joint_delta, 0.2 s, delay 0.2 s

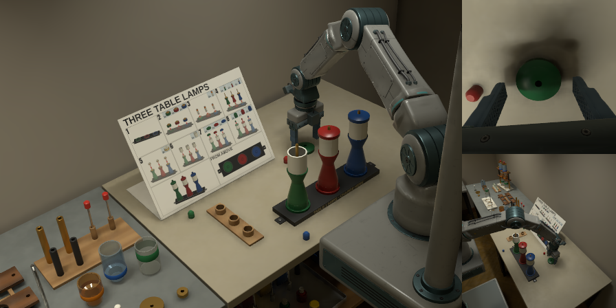R joints 26 66 11 74 -15 41 -9, 642 -201 815, 0 1 -100, -1 -100 -1, 79. Torso joints 606. Base. Camera -512 909 1899, 67 -48 -57, -62 -78 -7

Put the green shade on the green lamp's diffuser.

R502524504488489490506500 B500500500
